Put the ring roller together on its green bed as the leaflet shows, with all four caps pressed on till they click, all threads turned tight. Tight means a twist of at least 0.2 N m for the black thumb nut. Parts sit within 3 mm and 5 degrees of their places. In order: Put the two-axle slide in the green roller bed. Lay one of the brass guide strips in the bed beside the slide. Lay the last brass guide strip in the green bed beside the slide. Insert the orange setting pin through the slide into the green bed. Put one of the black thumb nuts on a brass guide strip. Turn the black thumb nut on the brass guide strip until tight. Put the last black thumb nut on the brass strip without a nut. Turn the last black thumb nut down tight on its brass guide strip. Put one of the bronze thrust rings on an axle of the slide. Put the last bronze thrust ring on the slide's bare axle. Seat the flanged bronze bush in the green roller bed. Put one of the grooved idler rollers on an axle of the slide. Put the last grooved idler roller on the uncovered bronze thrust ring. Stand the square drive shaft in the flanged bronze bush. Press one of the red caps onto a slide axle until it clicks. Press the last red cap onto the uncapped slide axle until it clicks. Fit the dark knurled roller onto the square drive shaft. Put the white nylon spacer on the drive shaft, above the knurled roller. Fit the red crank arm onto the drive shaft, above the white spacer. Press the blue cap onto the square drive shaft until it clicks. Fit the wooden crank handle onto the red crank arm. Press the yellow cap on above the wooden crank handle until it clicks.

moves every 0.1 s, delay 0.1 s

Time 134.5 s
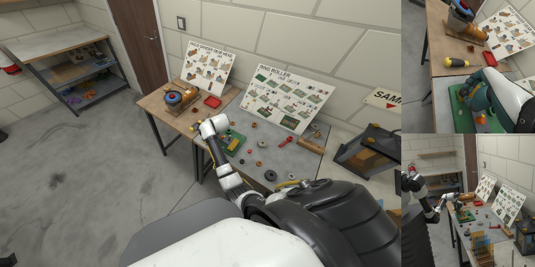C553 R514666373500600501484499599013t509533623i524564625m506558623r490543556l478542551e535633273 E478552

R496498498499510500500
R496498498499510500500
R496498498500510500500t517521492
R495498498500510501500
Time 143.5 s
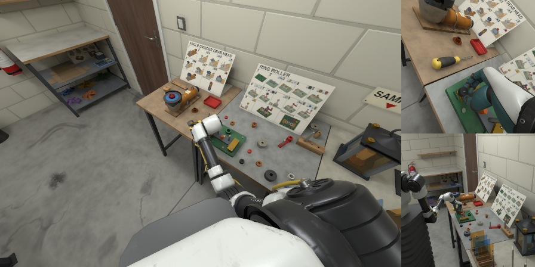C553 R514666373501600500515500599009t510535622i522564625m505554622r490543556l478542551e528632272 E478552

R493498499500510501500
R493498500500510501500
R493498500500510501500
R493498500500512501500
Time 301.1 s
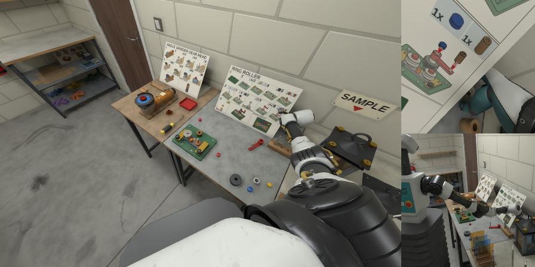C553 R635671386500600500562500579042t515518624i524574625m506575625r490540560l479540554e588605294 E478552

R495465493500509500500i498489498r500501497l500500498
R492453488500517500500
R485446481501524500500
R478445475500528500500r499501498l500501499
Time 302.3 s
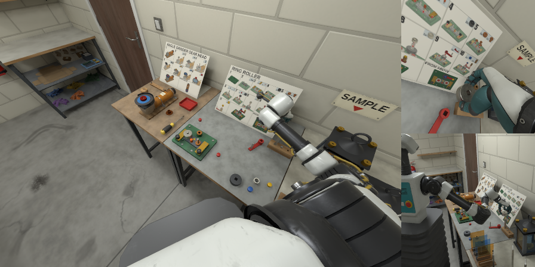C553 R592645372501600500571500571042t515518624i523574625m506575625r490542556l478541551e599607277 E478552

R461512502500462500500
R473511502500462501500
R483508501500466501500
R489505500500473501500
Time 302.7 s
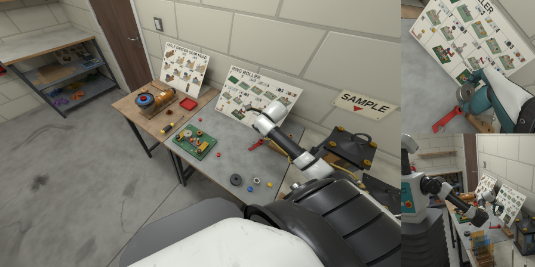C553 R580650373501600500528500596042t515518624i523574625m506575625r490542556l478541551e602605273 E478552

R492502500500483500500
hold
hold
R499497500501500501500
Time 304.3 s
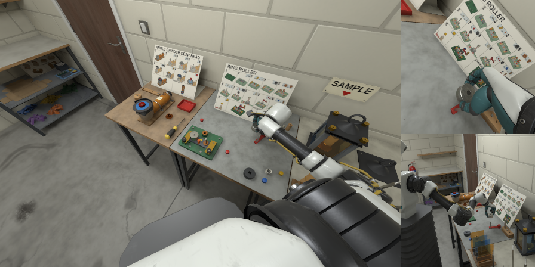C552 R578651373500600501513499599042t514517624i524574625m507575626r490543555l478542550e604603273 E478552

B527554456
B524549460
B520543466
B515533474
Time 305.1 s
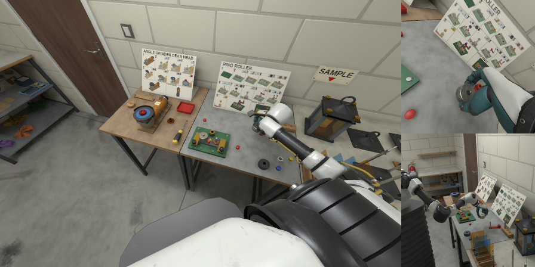C553 R579651373500600500513500599042t515517624i524574625m507575626r490543555l478542550e606602273 E478552

hold
hold
hold
hold
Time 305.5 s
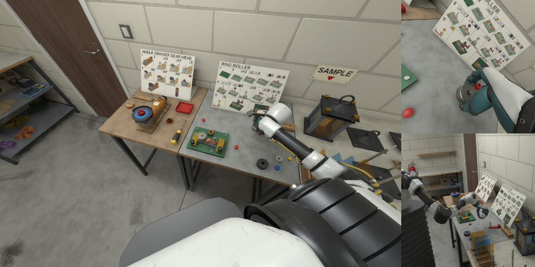C553 R578651373500600500513500599042t515517624i524574625m507575626r490543555l478542550e604603272 E478552

hold
hold
hold
hold
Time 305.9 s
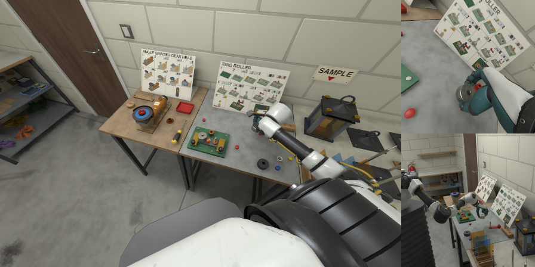C553 R578651373500600500513500599042t515517624i524574625m507575626r490543555l478542550e604603272 E478552

R497496499
R488491497500497500500
R477485494500493500500
R461483491500490500500
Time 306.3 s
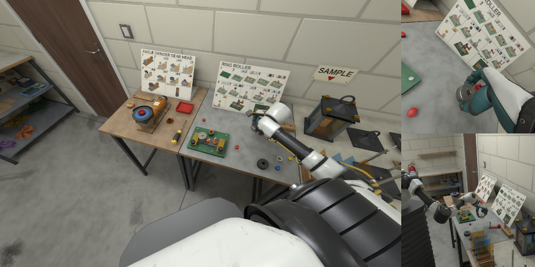C553 R573648372500600500507500600042t515517624i524574625m507575626r490543555l478542550e604603273 E478552

R447483489500488500500
R438487487500486500500
R438491485500484500500
R437497484500483500500t503524495m499487496
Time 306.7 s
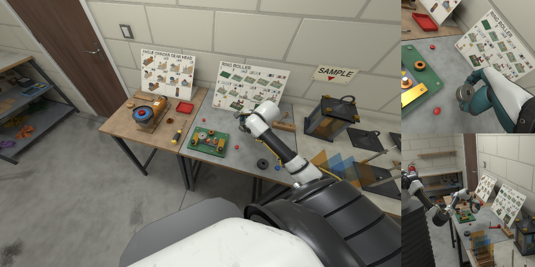C553 R552644367500600500491500600042t515517624i524574625m507575626r490543555l478542550e589618273 E478552

R438501485500482500500
R440510487499483500500
R445517490499485500500
R458520492500489500500
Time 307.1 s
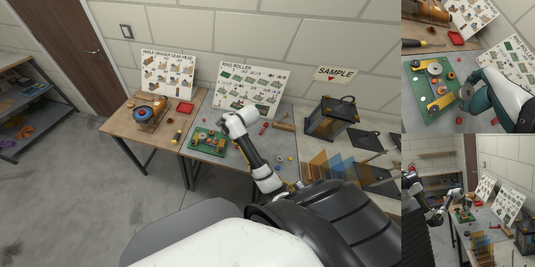C553 R529648362500600500468500595042t516517625i524574625m506574626r490543555l478542550e561632270 E478552

R473516495500493500500
R488509497
hold
hold
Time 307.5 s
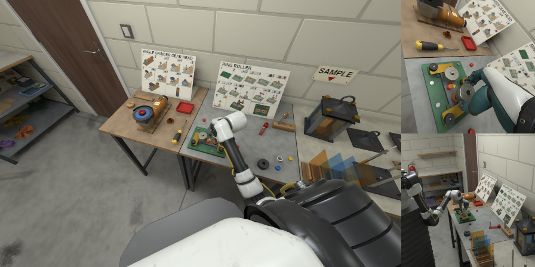C553 R522654361500600499462501593042t516517625i524574625m506574626r490543555l478542550e553634268 E478552

hold
hold
R498498498501499500500t500524494
R498499497502499499500
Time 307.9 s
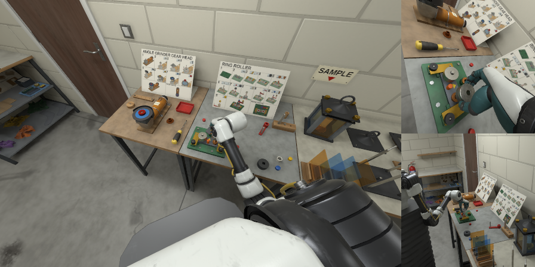C553 R522654361500600500462500592042t516517624i524574625m506574626r490543555l478542550e552634268 E478552

R499500497
R499502498
R499503499500500499500
R499504499
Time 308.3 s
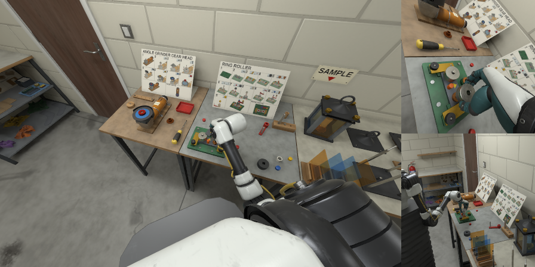C553 R522655360501600501461499592042t515518624i524574625m506575626r490543555l478542550e552634266 E478552

R499504499
R499504499
R499504499
R499503499
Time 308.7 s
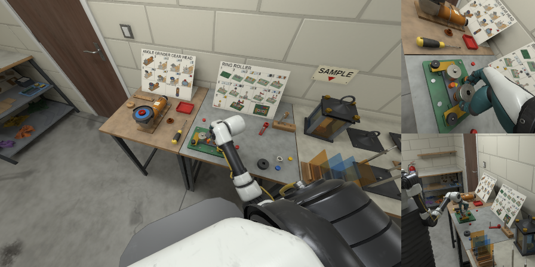C553 R522658360502600501461500592042t515518624i524574625m506575626r490543555l478542550e551635265 E478552

R500503499
R500503499
R499504499
R499504499
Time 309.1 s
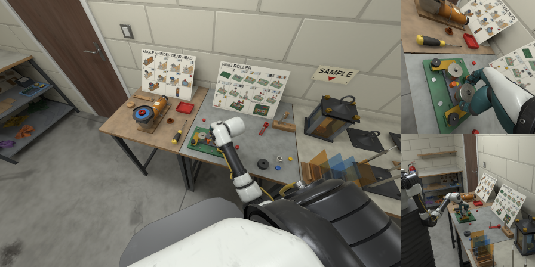C553 R522660360502600501461500592042t515518624i524574625m506575626r490543555l478542550e551635264 E478552

R499504499
R500503499
R499503499
R499503499
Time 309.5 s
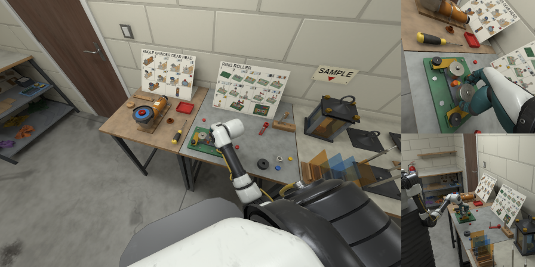C553 R522663360502600501461500592042t515518624i524574625m506575626r490543555l478542550e551635264 E478552

R499502499
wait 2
Rt501521496m500488497
Rt500510499i499495500m500495499
Rt500499500i500501500m500501500
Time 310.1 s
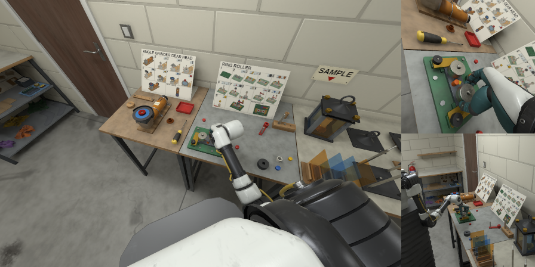C553 R522664360502600501461500592042t515517625i523574626m506575626r490543555l478542550e551635263 E478552

R499495499t500498500i500503500m500502500
R500490499t500496500i500504500m500504500
R500485499t500493500i500508500m500508499r500498502l500499501
R499482500t500495500i500506500m500506499r500498506l501498505
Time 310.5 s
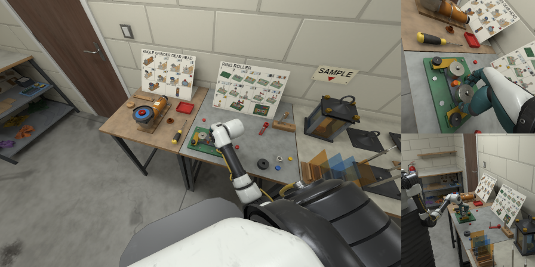C553 R522661360502600501461499592052t515512625i524579626m506580626r490542556l478542551e551635264 E478552

R499482500t500498500r500499505l501499504
R499488500r500500503l501499506
R499494499t500501500r500500505
Rl500499504
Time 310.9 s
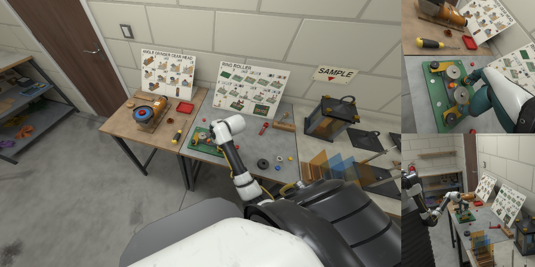C553 R522656360502600501461499592058t515510625i524583626m506583625r490540562l479540557e551634266 E478552

Rr500499503
Rr500500502
Rm500499500r500500501
hold
R500500500
hold
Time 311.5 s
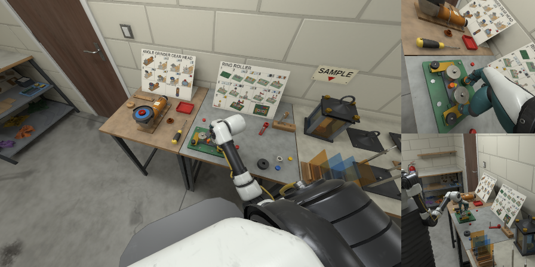C553 R522656360502600501461500592057t515511625i524583626m506583625r490540566l478539560e552634266 E478552

hold
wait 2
Rt500498500i499504500m500495498
Rt500491501i497511501m499482489
Rt500483500i494518500m499468472
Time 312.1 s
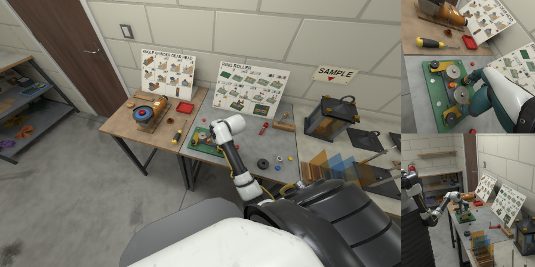C553 R523656360502600501461500592059t515507625i522588626m506574621r490540566l478539560e552634266 E478552

Rt500481498i494517498m500469461
Ri495510497m501482464
Rt500493498
hold
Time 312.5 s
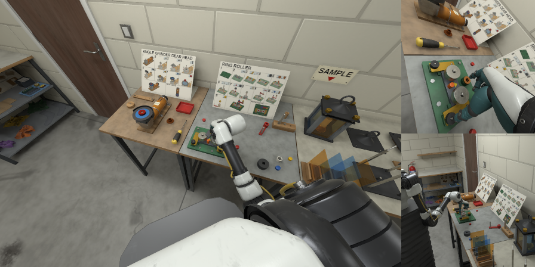C553 R522656360502600501461500592070t515489623i516605624m506543577r490540566l478539560e552634266 E478552

Rm500500497
hold
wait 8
R506493504500501500500t500511502i500490502
R515487509500503500500t500518502i500482502
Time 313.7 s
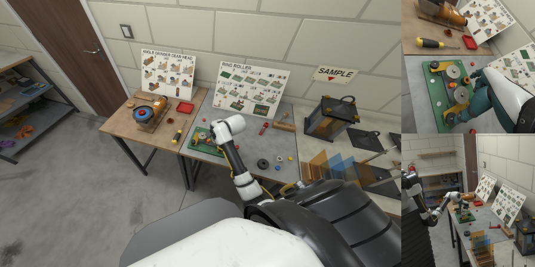C553 R523656361502600501462500592068t515490623i515603624m506543574r490540566l478539560e553634267 E478552

R531479516500507500500i500484501
R544475520500511501500t500511500i500488500
R554475522500516501500t500511500i500488500
R556481520500518500500t500513500i500488500
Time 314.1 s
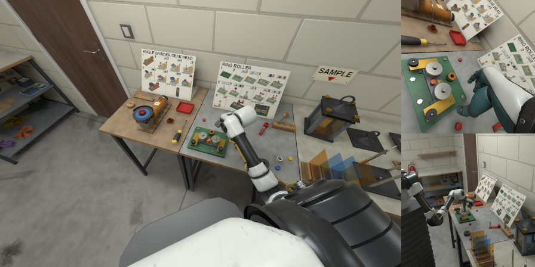C553 R539647368501600501475500597039t515509625i515582625m506543574r490540566l478539560e571627274 E478552

R557487520500519500500t500511500i500489500
R557490521500518500500t500509500i500495500
R558493522501517500500t500499500i500497500
R558495522501516500500t501507498i501489498m500500498r500500499l501500499
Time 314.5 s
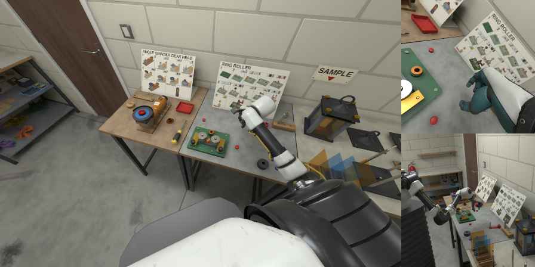C553 R562644377501600500500500600023t515520625i516573625m506543574r490540566l478539560e589614279 E478552

R559496522500514500500t500503499i500496499m501500500r500501500l501500500
R558496522500513500500t501512498i501491498m500500499r500500498l500500498
R558495522500511499500t500499501i499505501m500500501r500500501l500500501
R558494521501509499500l500500501
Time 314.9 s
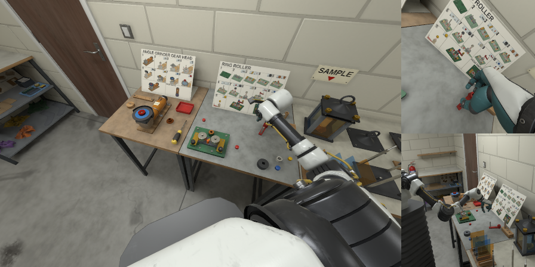C553 R586643386500600500518500598012t516527623i516565624m506543573r490540565l479539559e598604283 E478552

R559493521501506499500
R558494520500505500500
R559498517500505500500
R556504512500505500500
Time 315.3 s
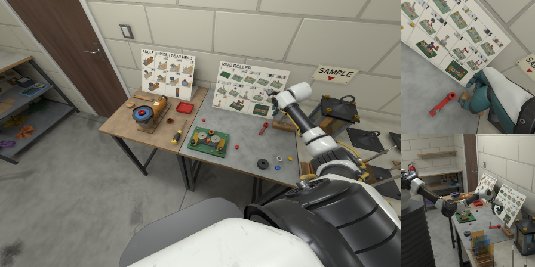C553 R610641395499600499526501596019t515523625i515571625m506543574r490540566l479539560e598597290 E478552

R545509506501504499500
R530511501501503499500
R514508498
R504502498500501499500
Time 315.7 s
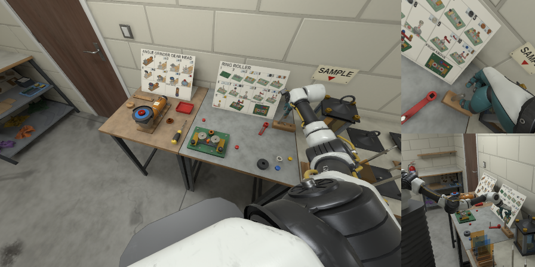C553 R624646397500600500531500595020t515523625i515571625m506543574r490540566l479539560e595596295 E478552

hold
hold
hold
hold
R498497498
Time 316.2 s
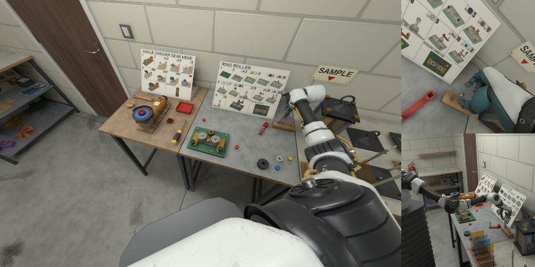C553 R624646397500600500531500595020t515523625i515571625m506543574r490540566l479539560e595596295 E478552

hold
hold
hold
R500505498t500507500i500496500
R500512497
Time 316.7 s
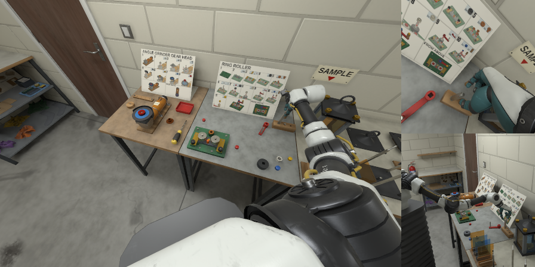C553 R624646397500600500531500595019t515523625i515571625m506543574r490540566l479539560e595596295 E478552

R499516497t500506500i500495500
R498515497t500505500i500495500
R498511498t500504500i500495500
R499507498t500505500i500495500
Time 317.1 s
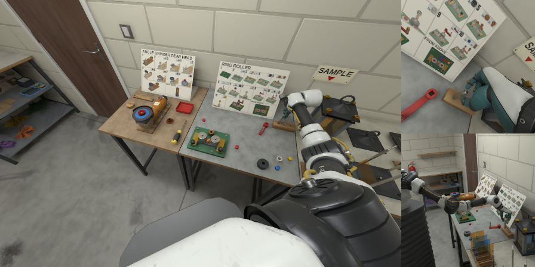C553 R624652396500600500531500595008t515531625i516565625m506543574r490540566l479539560e593599295 E478552

Rt499505500i500495500
Rt499505500i500495500
Rt500501500i501494500
Rt501504498i501496498r500500499
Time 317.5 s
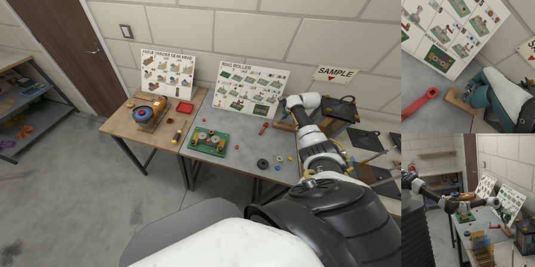C553 R624654396500600500531500595002t515535625i515560626m506543574r490540566l479539560e592599296 E478552

Rt501510497i501492497m500500498r500500498l500500498
Rt501515495i501489496m500500497r500500497l501500497
R499495499i502488496m500500497r500500497
R499492498i502487496m500500497r500500497l501501497
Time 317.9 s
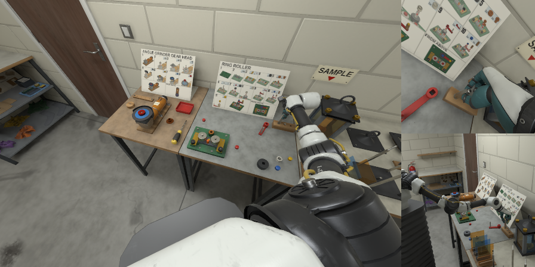C553 R624654396500600500531500595000t515536624i516559626m506544571r490540563l479539557e592599296 E478552

R499488498m500500497r500500497
R498483498m500500497r500500497l500500498
R493475498m500500497r500500497l500500498
R486470497
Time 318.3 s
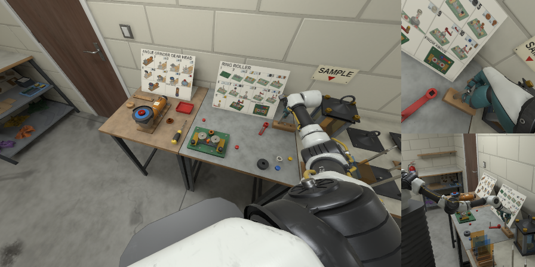C553 R624648396500600500531500595000t515536624i516559626m506544568r490540560l479540554e595597294 E478552

R469474496m500500497r500501497l500501498
R453481495500500501500
R440487494m500500497l500501498
R434489493
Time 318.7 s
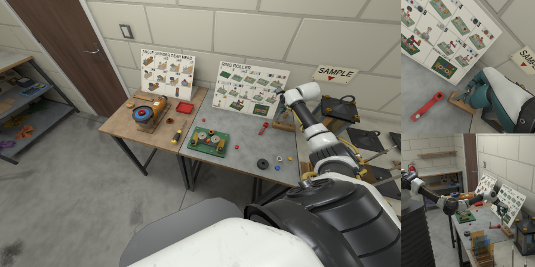C553 R607641395500600500531500595000t515536624i516559626m506544565r490541557l478541552e597599290 E478552

R433491492500499500500m500501498r499501499l500501499
R433493491
R433494490
R434496487i502487495r500502499
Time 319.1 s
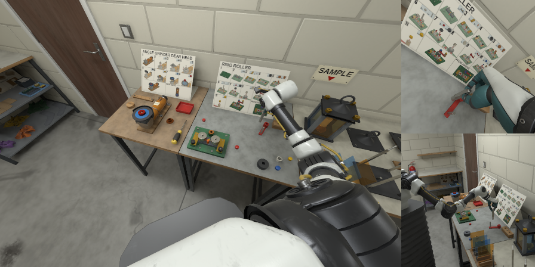C553 R584638392500600501531499595001t515536624i516559626m507545563r490542556l478542551e587609290 E478552

R434497485500499500500
R434499483
R434500483499499500500
R434501483
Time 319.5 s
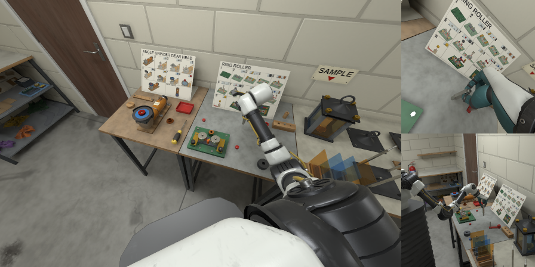C553 R558638386500600501530499595001t515536624i516559625m507545563r490543556l478542551e565622289 E478552

R433502485
R434504486500501500500
R438507489
R446509491
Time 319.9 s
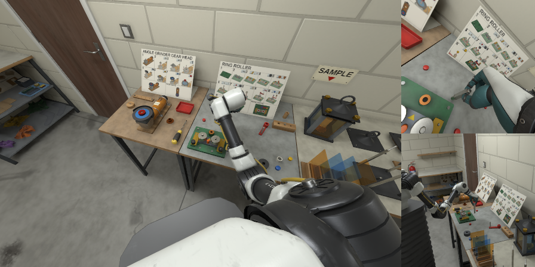C553 R530641380500600500531500595001t515536624i516559625m507545563r490543556l478542551e537628286 E478552

R461507494
R476505496
R489502498
hold
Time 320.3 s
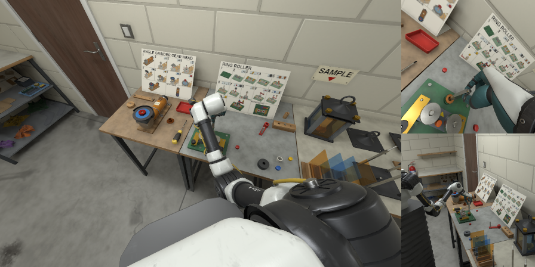C553 R519643378500600500531500595001t515536624i516559625m507545563r490543556l478542551e527627283 E478552

hold
hold
hold
R501498498500501500500
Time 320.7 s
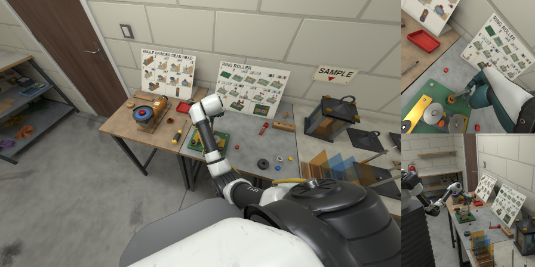C553 R518644378500600500530500595001t515536624i516559625m507545563r490543556l478542551e526627283 E478552

R502500498500502500500
R502502498
R500504499
R499504499
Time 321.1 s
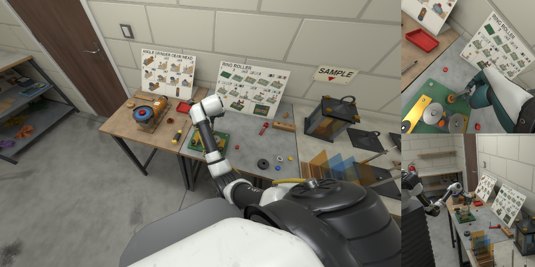C553 R519645378500600500532500595001t515536624i516559625m507545563r490543556l478542551e527628283 E478552

R499504498
R499504497
R499504497
R498504498
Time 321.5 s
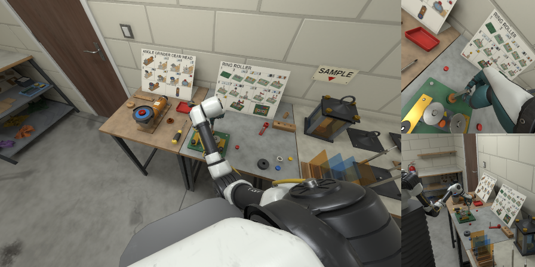C553 R519647378500600500532500595001t515536624i516559625m507545563r490543556l478542551e527628282 E478552

R498504498
R498504498
R499504498t502513496
R499504498
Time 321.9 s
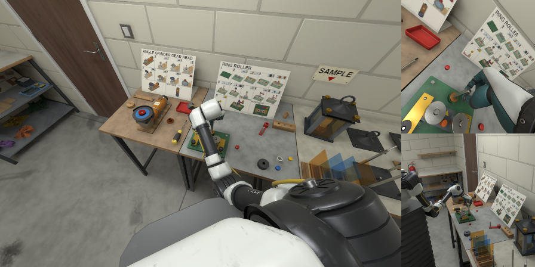C553 R518650378500600500532500595001t515536624i516559625m507545563r490543556l478542551e527629281 E478552

R499504498
R499503499
hold
hold
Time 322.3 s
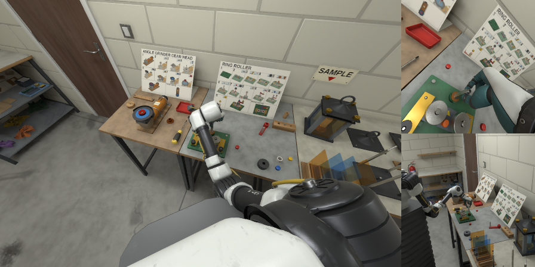C553 R518652378500600500532500595001t515536624i516559625m507545563r490543556l478542551e527629280 E478552

R500498498
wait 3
Rt501509497i501492497
R499497499t500502499i500498499
Rt500498500i500501500
R499495499t500496500i500503500
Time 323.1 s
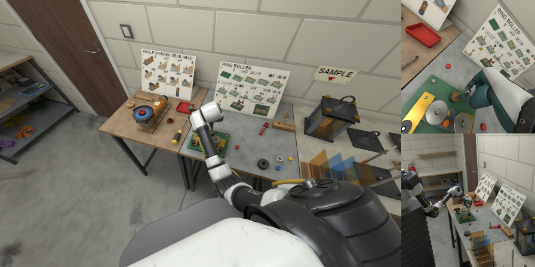C553 R518652377500600500532500595002t515535624i516560625m507545563r490543556l478542551e527629280 E478552

R499490499t500493500i499506500m500500501r500499501l500500501
R499485499i499507500m500499505r500498504l501498503
R499481499i499503500m500499504r500499503l501497504
R500481499t500499500m500499507r500499506l500499504
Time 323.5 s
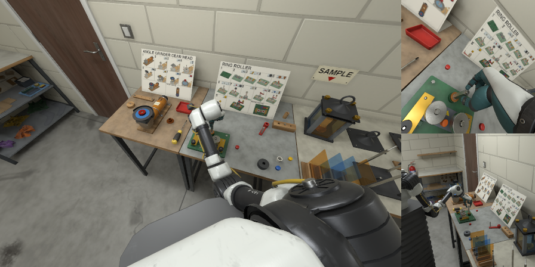C553 R518648378500600500532500595012t515528625i515566625m507544566r490542558l478541553e526628282 E478552

R500486499i500499500m500500504l500499503
Rm500501504
Rm500500502r500500502l501500502
Rm500500502r500500502l501500502
